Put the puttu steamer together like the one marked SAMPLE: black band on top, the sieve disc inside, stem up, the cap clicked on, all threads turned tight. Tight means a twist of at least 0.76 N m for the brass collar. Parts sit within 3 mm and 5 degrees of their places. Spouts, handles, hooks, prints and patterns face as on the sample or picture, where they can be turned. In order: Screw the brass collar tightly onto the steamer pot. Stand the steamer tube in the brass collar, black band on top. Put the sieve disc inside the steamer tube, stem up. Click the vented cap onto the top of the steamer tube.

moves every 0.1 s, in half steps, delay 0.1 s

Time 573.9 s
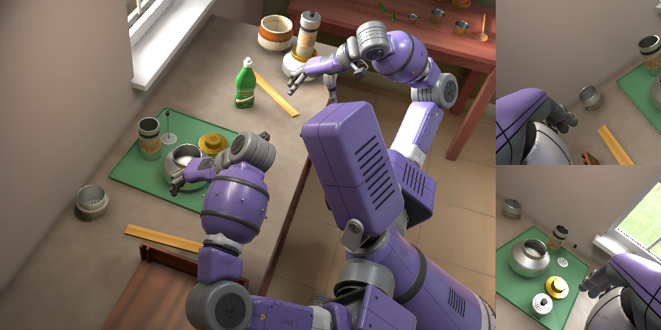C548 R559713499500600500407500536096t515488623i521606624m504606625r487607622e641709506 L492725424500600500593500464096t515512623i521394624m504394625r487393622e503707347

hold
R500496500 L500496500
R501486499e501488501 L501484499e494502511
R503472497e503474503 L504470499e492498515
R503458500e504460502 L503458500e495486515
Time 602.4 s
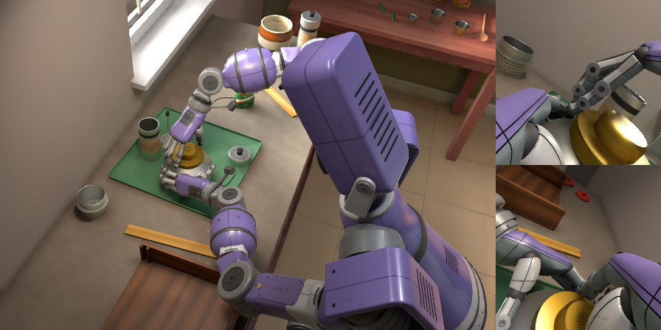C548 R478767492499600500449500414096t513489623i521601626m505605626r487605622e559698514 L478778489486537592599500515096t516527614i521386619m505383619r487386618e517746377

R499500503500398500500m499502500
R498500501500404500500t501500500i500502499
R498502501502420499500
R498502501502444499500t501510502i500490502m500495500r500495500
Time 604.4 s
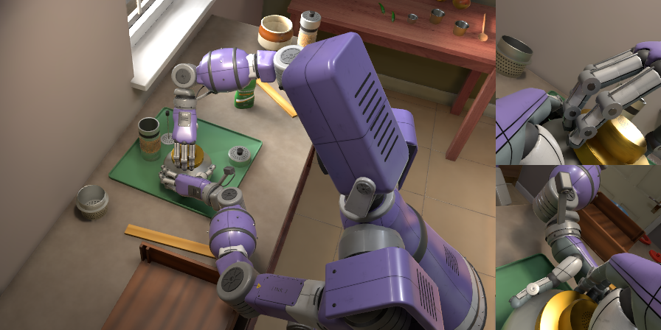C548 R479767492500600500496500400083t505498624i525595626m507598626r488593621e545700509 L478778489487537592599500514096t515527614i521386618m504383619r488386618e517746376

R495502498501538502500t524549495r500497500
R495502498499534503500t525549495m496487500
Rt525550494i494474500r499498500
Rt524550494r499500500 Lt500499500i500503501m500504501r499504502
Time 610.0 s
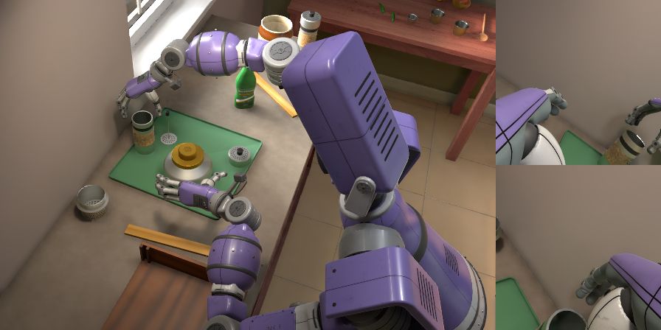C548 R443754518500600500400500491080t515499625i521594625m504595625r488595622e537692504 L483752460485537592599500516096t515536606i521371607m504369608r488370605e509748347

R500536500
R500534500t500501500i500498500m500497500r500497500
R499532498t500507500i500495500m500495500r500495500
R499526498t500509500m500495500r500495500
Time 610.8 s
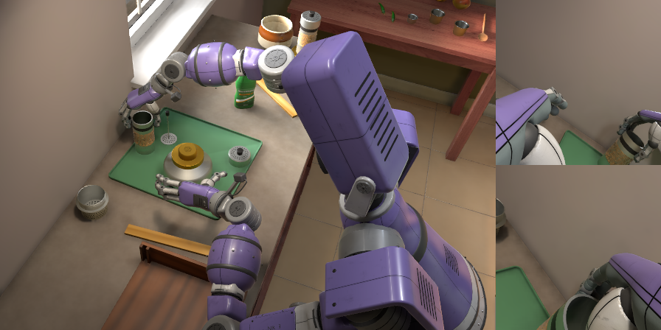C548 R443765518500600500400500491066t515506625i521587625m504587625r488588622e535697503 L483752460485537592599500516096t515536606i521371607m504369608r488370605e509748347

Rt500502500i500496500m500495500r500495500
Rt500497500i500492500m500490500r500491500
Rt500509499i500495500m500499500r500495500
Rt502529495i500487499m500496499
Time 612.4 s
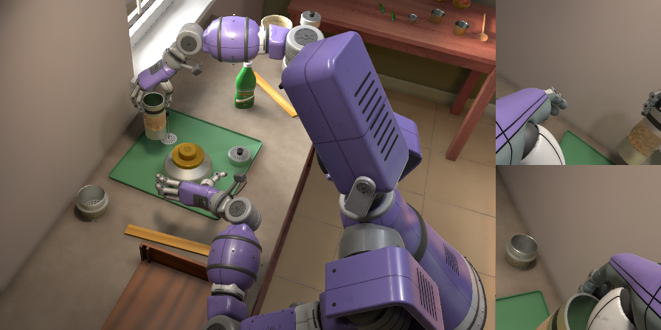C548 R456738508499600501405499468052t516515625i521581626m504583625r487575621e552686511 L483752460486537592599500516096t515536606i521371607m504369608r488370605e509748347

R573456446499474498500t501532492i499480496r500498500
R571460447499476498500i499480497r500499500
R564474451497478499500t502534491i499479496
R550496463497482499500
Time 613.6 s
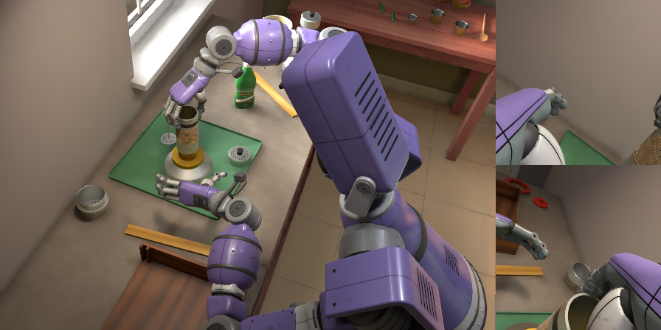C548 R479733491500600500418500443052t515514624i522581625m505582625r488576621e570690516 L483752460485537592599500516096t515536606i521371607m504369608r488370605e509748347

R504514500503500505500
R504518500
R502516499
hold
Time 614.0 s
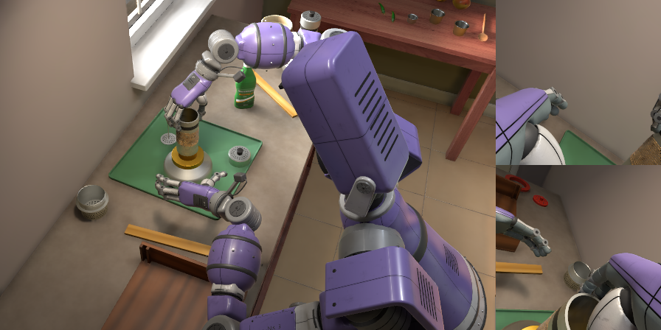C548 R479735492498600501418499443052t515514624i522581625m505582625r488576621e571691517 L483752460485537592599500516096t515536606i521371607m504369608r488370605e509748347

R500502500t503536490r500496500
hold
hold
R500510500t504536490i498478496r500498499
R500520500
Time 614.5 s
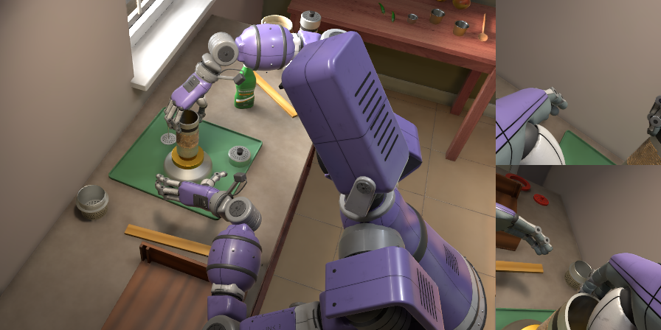C548 R479736491498600501418499443052t515514624i522581625m505582625r488576622e571691517 L483752460485537592599500516096t515536606i521371607m504369608r488370605e509748347

R502528499502500499500
R501532502r500497500
R501536502
R502538503t503538489i499477496r501496500
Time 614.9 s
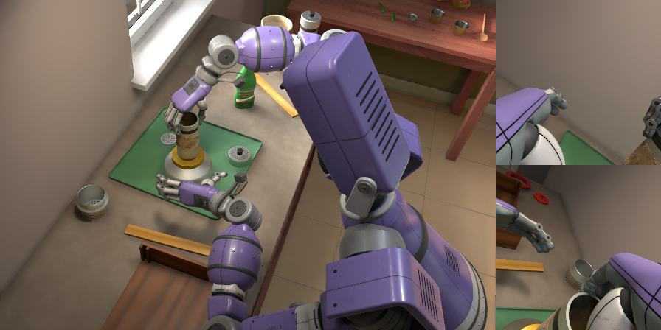C548 R479738491497600502418498443052t515514624i521581625m504582625r487575621e571692517 L483752460485537592599500516096t515536606i521370607m504369608r488370605e509748347

R501538502t503540488i499476495r501498500
R501536502m500487497r500499500
R501534502i500477496m500488498r500498500
hold
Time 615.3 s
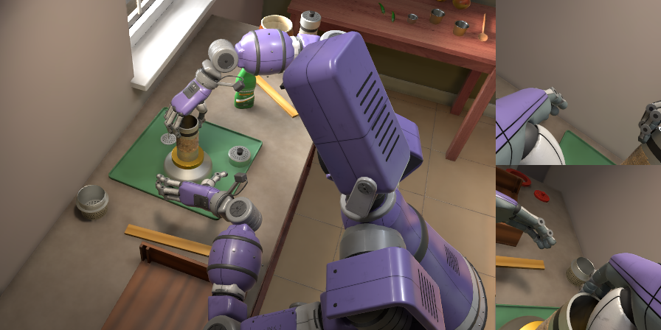C548 R479741491496600502418498443052t515514624i520580625m504582624r488575621e571692517 L483752460485537592599500516096t515536606i521371607m504369608r488370605e509748347

hold
R503524501
R503518501t502532493i499483498m500491499r500499500
R501512502t501511499i500494500m500497500
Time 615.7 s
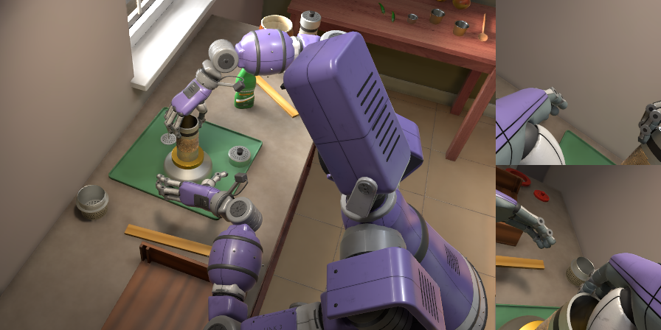C548 R479741491497600502418498443052t515514624i521580625m504582625r487575622e571692517 L483752460485537592599500516096t515536606i521371607m504369608r488370605e509748347

R501508502t500499500i500501500m500500499r500501500
Rt500499500m500501500
Rt500499500i500501500m500502500r500502500
Rt500498500i500502500m500502500r500503500
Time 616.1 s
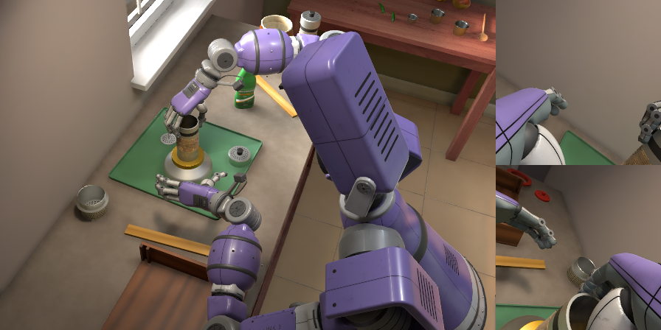C548 R479741491497600502418499443056t515511624i521582625m504583624r487576622e571692517 L483752460485537592599500516096t515536606i521371607m504369608r488370605e509748347

Rt500494500i500505500m500505500r500507500
R500500500t500489500i500512500m500510501r500514500
Rt500489500i500512500m500512501r500516500
Rt500493500i500506500m500507500r500511500
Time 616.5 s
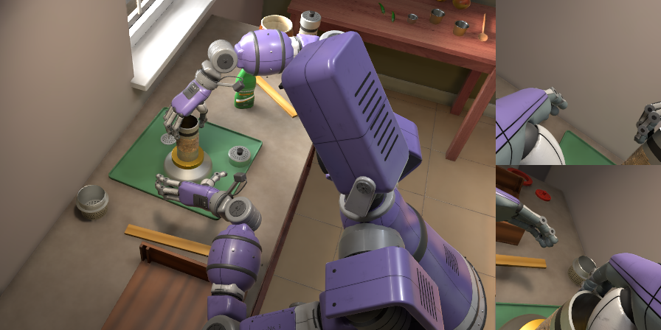C548 R479742492498600502418499443069t515505624i521589625m504589625r487584622e571692517 L483752460485537592599500516096t515536606i521371607m504369608r488370605e509748347

Rm500501500
hold
R500496500t500501500
R502480499
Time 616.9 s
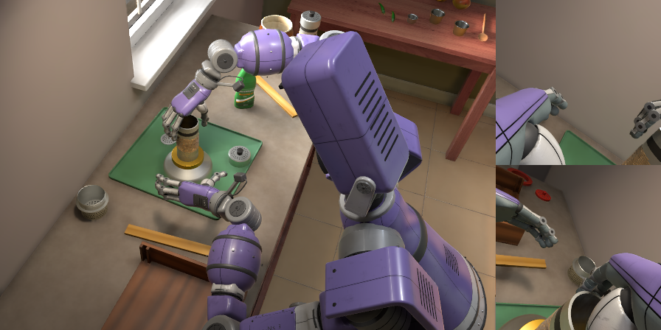C548 R479742492498600502418499443082t515498624i521595625m504595625r487595622e571692517 L483752460485537592599500516096t515536606i521371607m504369608r488370605e509748347

R500456500
R499432503500508500500
R494418510499516498500t500503500i500497500m500498500r500498500
R484436532499522498500t500509500i500492500m500492500r500492500
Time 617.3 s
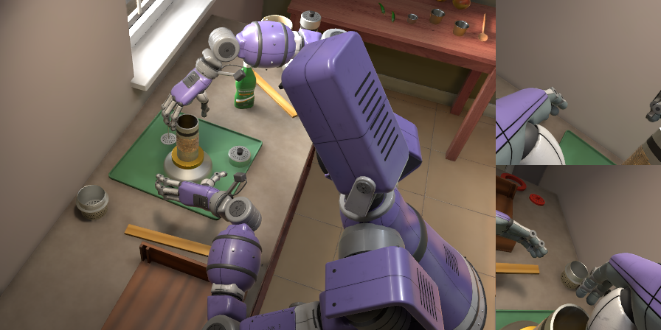C548 R479731492498600502416499446080t515499624i521595625m504595626r487595622e571691517 L483752460485537592599500516096t515536606i521371607m504369608r488370605e509748347

R472464557499524498500t500512500i500488500m500488500r500489500
R466510570497522499500t500512500i500488500m500488500r500489500e484490495
R465546572500522500500t500511500i500488500m500488500r500488500
R466562570500524500500t500510500i500488500m500488500r500488500
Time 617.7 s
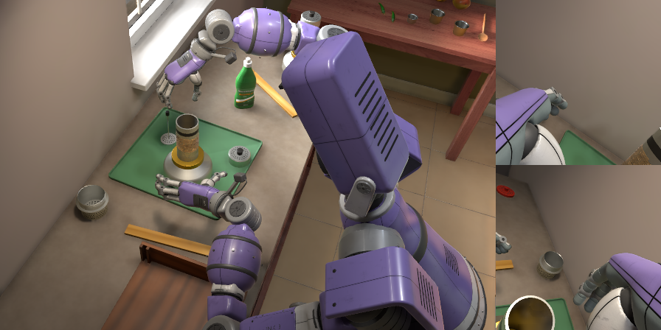C548 R473727504499600500408499461054t515513624i521581626m504582626r487583622e568688516 L483752460485537592599500516096t515536606i521371607m504369608r488370605e509748347

R466566567500524500500t500509500i500495500m500494500r500490500
R466568567500524500500t500502500i500495500m500494500
R466568567500524500500t500503500
R466568567500522500500m500498500
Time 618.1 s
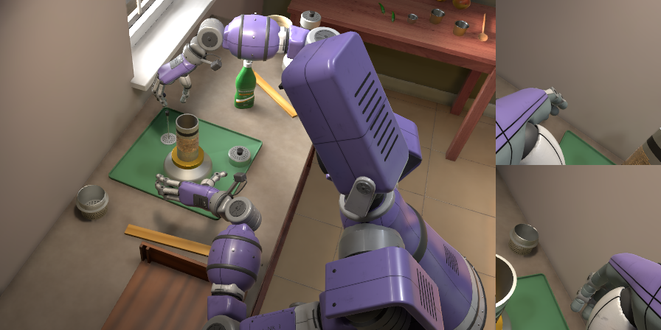C548 R466741518500600500403500478035t515521624i521572626m504571626r487571622e563690515 L483752460485537592599500516096t515536606i521371607m504369608r488370605e509748347

R470562558501520502500t501513497i499492498m500496498
R480552539501514502500t500502500i500498500m500499500
R490542519500508500500i500501500
R497524506502504499500m500502501
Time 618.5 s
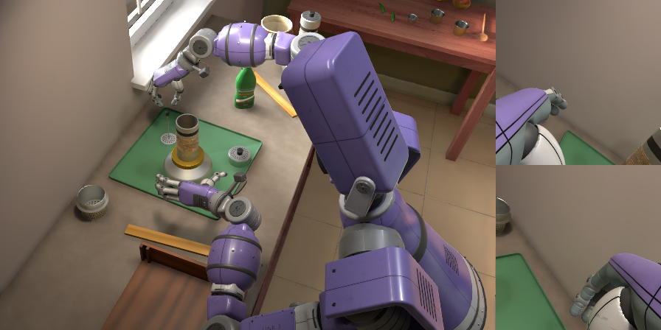C548 R460753529500600500401500490025t515527624i521567625m504569625r487571622e554693513 L483752460485537592599500516096t515536606i521371607m504369608r488370605e509748347

Ri500502500
R500500500
hold
R500504500
R500516500
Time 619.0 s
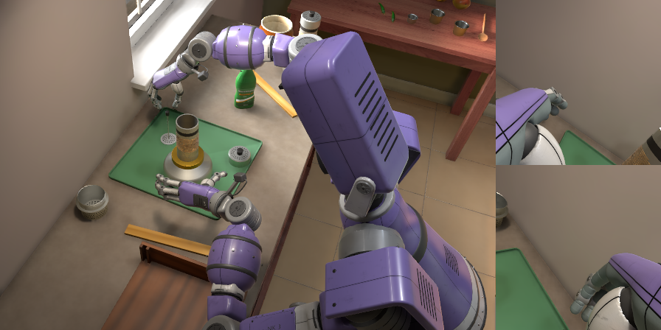C548 R460755529500600500400500491030t515524624i521570625m504570626r487571622e553694513 L483752460485537592599500516096t515536606i521371607m504369608r488370605e509748347

R497528499t500503500i500498500m500496500r500496500
R497532499t500505500i500496500m500494500r500494500
R500530500t500505500i500496500m500494500r500494500
R501518502t500505500i500496500m500494500r500494500
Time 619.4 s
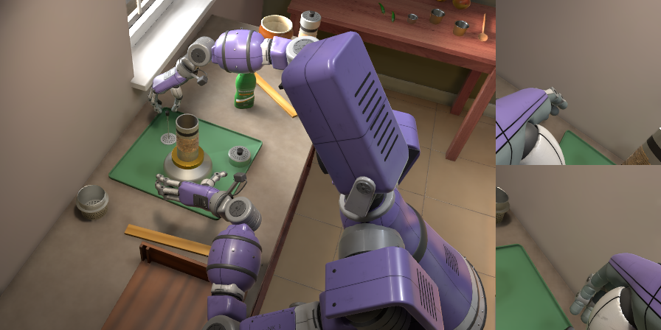C548 R460760529500600500400500491025t515527624i521568625m504567626r487567622e552695512 L483752460485537592599500516096t515536606i521371607m504369608r488370605e509748347

Rt500504500i500496500
Ri500496500
Rt500503499i500498500m500498499r500495500
Rt500501500i500499500m500497500r500497500
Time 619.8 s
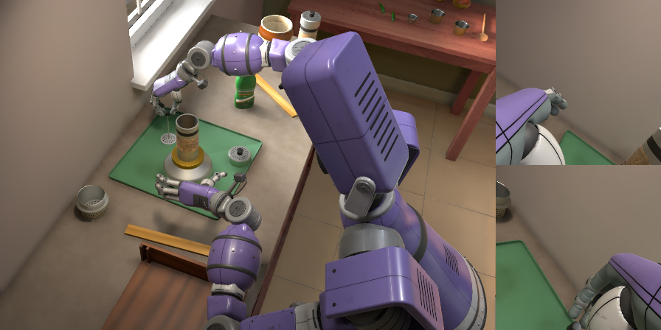C548 R460762529500600500400500491014t515532624i521562625m504561626r487561622e552696512 L483752460485537592599500516096t515536606i521371607m504369608r488370605e509748347

Rt500504500i500496500m500495500r500494500
Rm500495500r500494500
Rt500504500i500495500m500494500r500494500
Rt500499500i500495500m500494500
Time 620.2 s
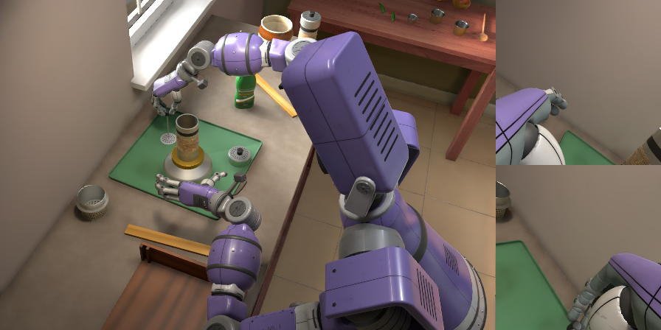C548 R460762529500600500400500491007t515535624i521559625m504556626r487555622e552696512 L483752460485537592599500516096t515536606i521371607m504369608r488370605e509748347

Rt500503499i500499499m500500499
R500500500498500501500t501509497i499497498m500501498
Rt501514496i499496498m501500499
Rt501511496m501498499
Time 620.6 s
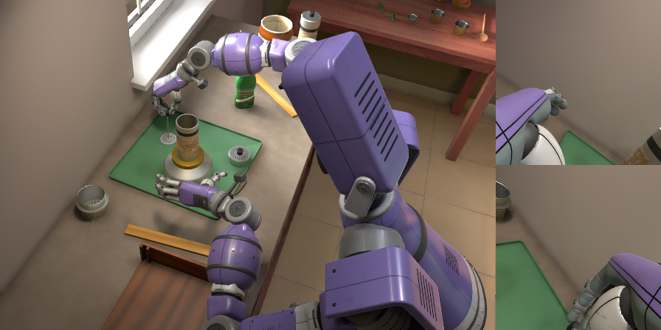C548 R460762529500600500400500491004t515536624i521558625m504554625r487551622e552696512 L483752460485537592599500516096t515536606i521371607m504369608r488370605e509748347

R500496500t501509497i500493498m500497499
R500478500i500492497m500496498
R500456500e510478501
R502430499504494503500e514470504
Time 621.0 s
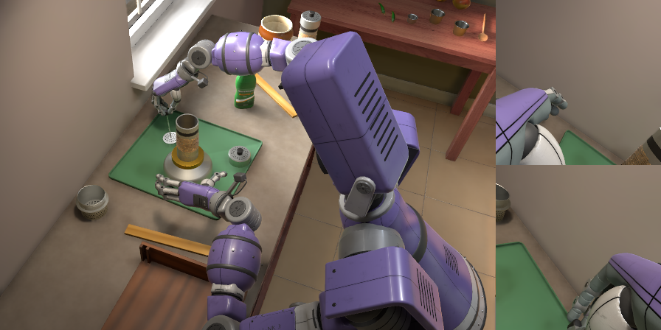C548 R460760529500600500400500491002t515539623i521558625m504554625r487551622e552696512 L483752460485537592599500516096t515536606i521371607m504369608r488370605e509748347

R501410497506488506500
R503400496507484508500
R507400492507482508500
R511400482508482507500
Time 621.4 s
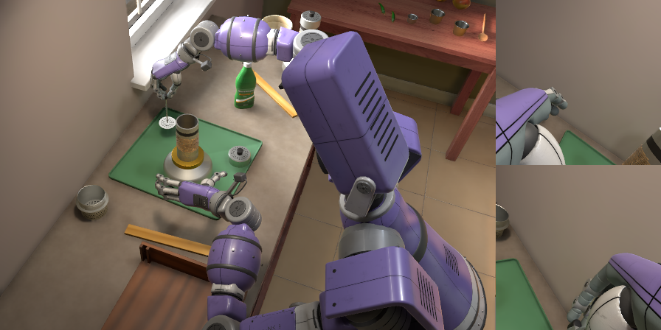C548 R460743529496600503401496484002t515538624i521558625m504553625r487551622e556690513 L483752460485537592599500516096t515536606i521371607m504369608r488370605e509748347

R516404471508482507500
R524412461507482508500
R531420448507482508500
R537432438507482508500
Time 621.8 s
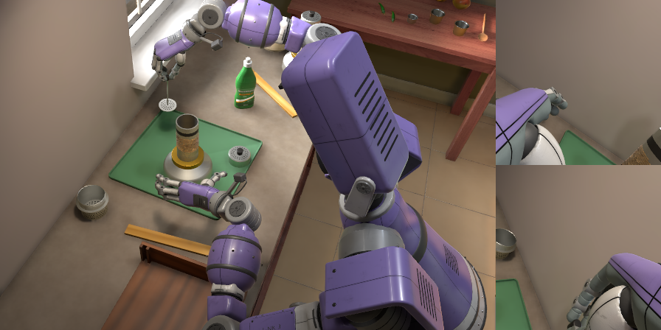C548 R463722523489599508405492470002t515538624i521558625m504553625r487551622e562686515 L483752460486537592599500516096t515536606i521371607m504369608r488370605e509748347

R540438432506482506500m500498499
R543444426506482506500
R544448423507482508500
R546452422507482508500e524514505
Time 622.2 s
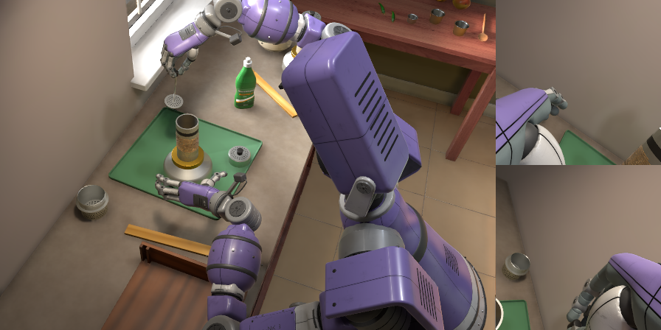C548 R472708509482598511410489457002t515538624i521558625m504554625r487551622e570687516 L483752460486537592599500516096t515536606i521371607m504369608r488370605e509748347

R545454425506484506500
R540470432506484506500
R535486439504486507500
R521514463502490503500
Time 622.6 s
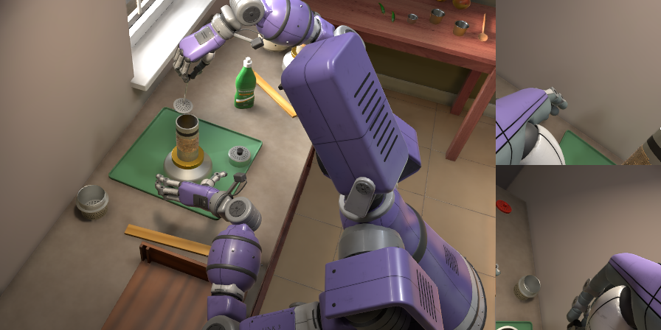C548 R481699494475596514417486446002t515538624i521558625m504554625r487551622e575689517 L483752460485537592599500516096t515536606i521371607m504369608r488370605e509748347

R508530486501494502500
R501526497500496500500
hold
hold
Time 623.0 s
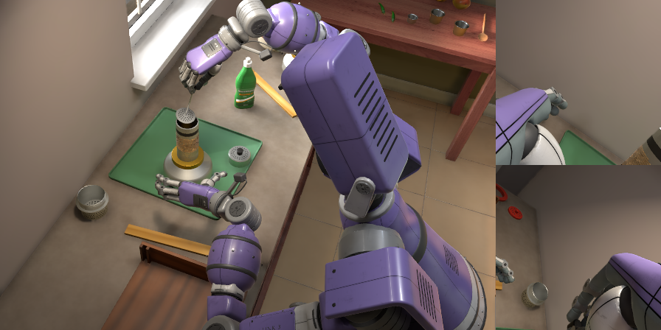C548 R483703489472595514420485442002t515538624i521558625m504554625r487551622e579691517 L483752460485537592599500516096t515536606i521371607m504369608r488370605e509748347

hold
R497510502
R493518504
R498516501
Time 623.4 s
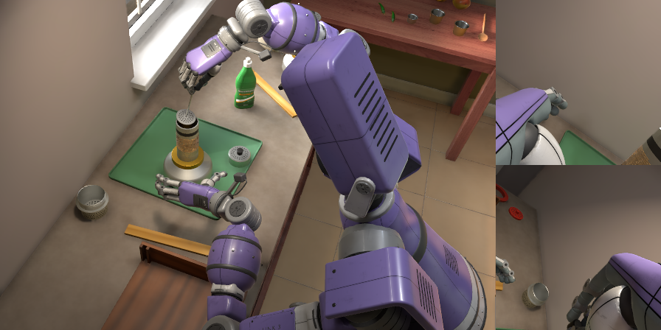C548 R483704489472595514420485441002t515538624i521558625m504554625r487551622e579691517 L483752460485537592599500516096t515536606i521371607m504369608r488370605e509748347

R505510497
R512506493
R512506493
R509512495
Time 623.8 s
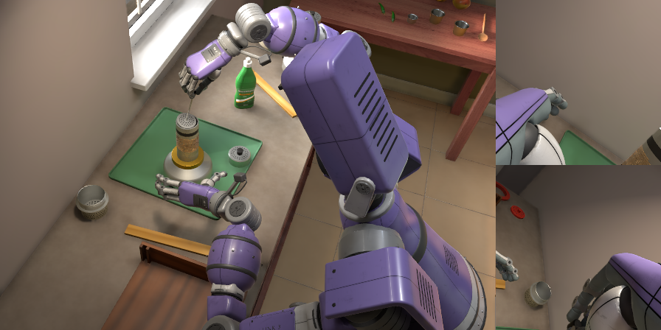C548 R484706488472595514420485441002t515538624i521558625m504554625r487551622e580692517 L483752460485537592599500516096t515536606i521371607m504369608r488370605e509748347

R502520499499500498500
R488528507493500488500
R472534516487500477500
R465542519484500468500
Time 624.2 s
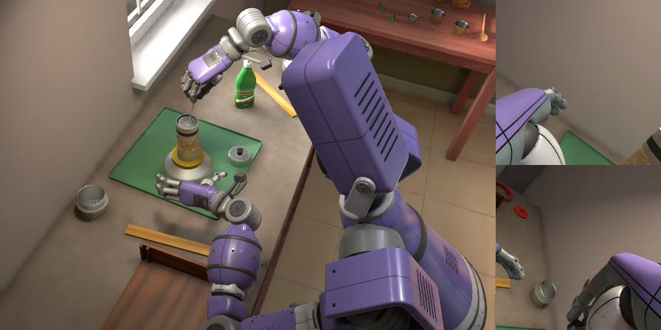C548 R484710488475596512420487442002t515538624i521558625m504554625r487551622e580693517 L483752460485537592599500516096t515536606i521371607m504369608r488370605e509748347

R467546519484500468500
R477556513488500475500
R488562507492500486500
R496556505497500495500
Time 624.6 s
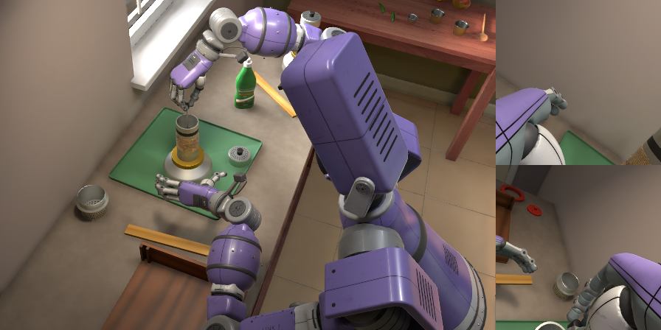C548 R478723492498600501418499442002t515538624i521558625m504554625r487551622e568691516 L483752460485537592599500516096t515536606i521370607m504369608r488370605e509748347

R498546501i499492497m500499500
R500536500
R500524500
R500512500
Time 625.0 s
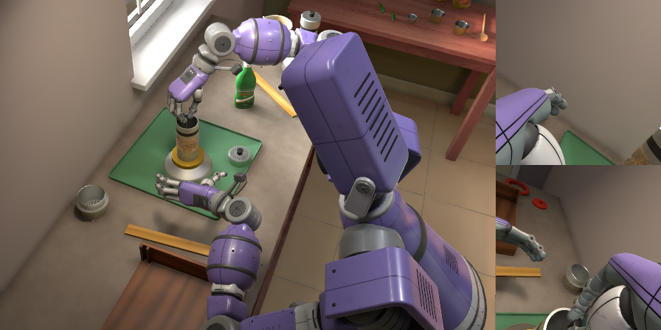C548 R478731492500600500418500442002t515538624i521558625m504554625r487551622e569692516 L483752460485537592599500516096t515536606i521371607m504369608r488370605e509748347

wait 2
Rt501504499i500496499
R500500500t500501500i500499500m500499500
R500498500t500499500i500501500m500501500r500501500
R500494500t500499500i500502500m500502500r500502500
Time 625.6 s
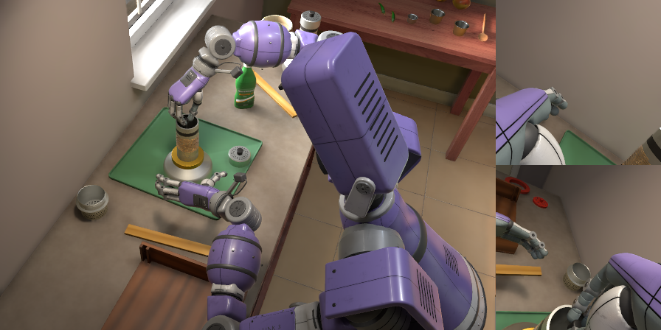C548 R478733492499600500418500442004t515537624i521559625m504554625r487551622e569693516 L483752460485537592599500516096t515536606i521371607m504369608r488370605e509748347

R500476500t500498500i500502500m500503500r500503500
R506456503t500497500i500503500m500504500r500504500
R531456515500506500500t500491500i500508500m500512500r501508499
R559472529500510500500t500498500i500501500m500505500r500508500
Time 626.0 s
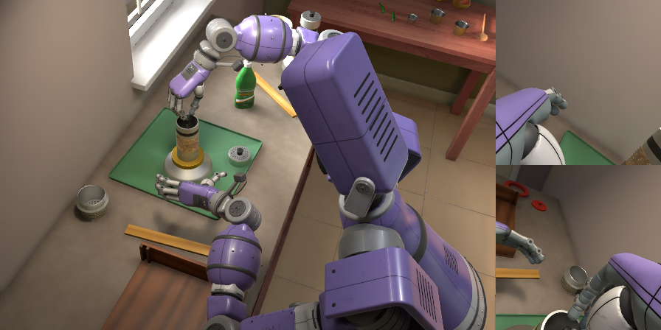C548 R479726492499600500418499443011t515534624i521562625m504558625r487555622e569692516 L483752460485537592599500516096t515536606i521371607m504369608r488370605e509748347

R580498540500512500500t500494500i500505500m500507500r500510500
R587522545500514500500t500491500i500509500m500509500r500511500
R589536544499514498500t500485500i500515500m500514500r500511500
R584542540499512498500t500483500i500516500m500516500r500516500
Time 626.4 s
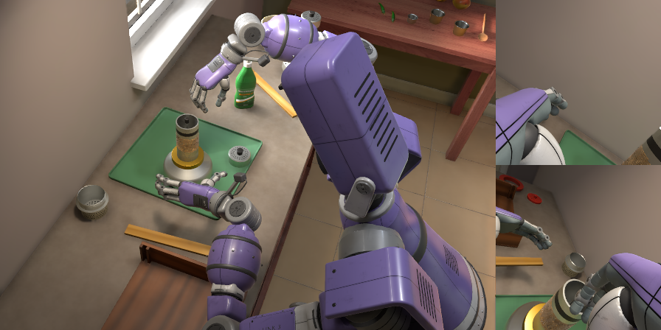C548 R496727501499600500413499451031t515525624i521571625m504570625r488569622e585696517 L483752460486537592599500516096t515536606i521371607m504369608r488370605e509748347

R576554538499512498500t500482500i500517500m500517500r500518500
R568568535500512500500t500482500i500517500m501517500r500520500
R554582527500512500500t500484500i500514500m501515500r500516500e565524477
R540592519500514500500t500490500i500507500r500510500e550524479
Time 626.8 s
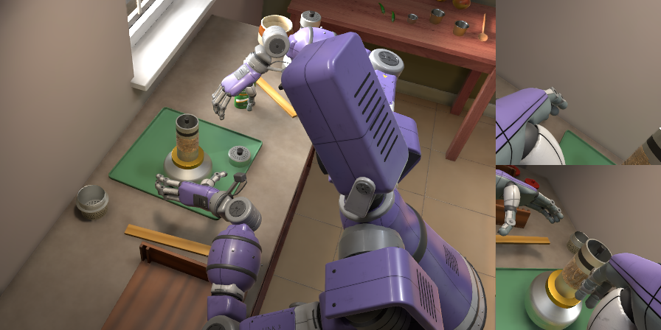C548 R512740509499600500409499459076t515502624i521594626m504592625r487592622e604702514 L483752460486537592599500516096t515536606i521371607m504369608r488370605e509748347

R522598511500514500500m500504500
R509600504500512500500
R504604503501512497500e500500500
R501592502500512500500e490504503
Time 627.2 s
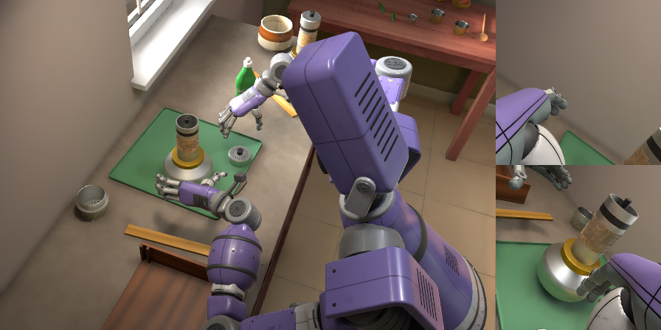C548 R516761511499600500405499468088t515495624i521598626m504598625r487598622e611704511 L483752460485537592599500516096t515536606i521371607m504369608r488370605e509748347

R500576500500508500500e489504504
R500554500500504500500
R498526501
R500510500
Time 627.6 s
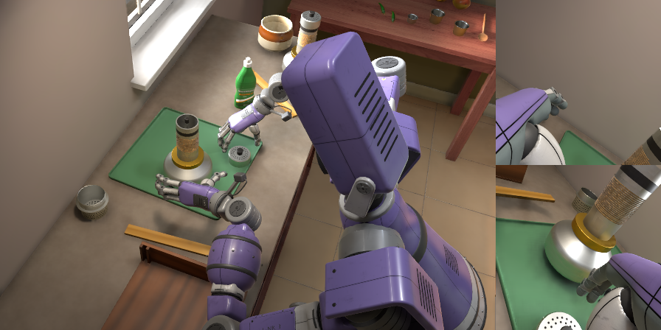C548 R516776511500600499404500473088t515495624i521598626m504598625r487598622e609705511 L483752460485537592599500516096t515536606i521371607m504369608r488370605e509748347

hold
hold
R500514500
R499528498
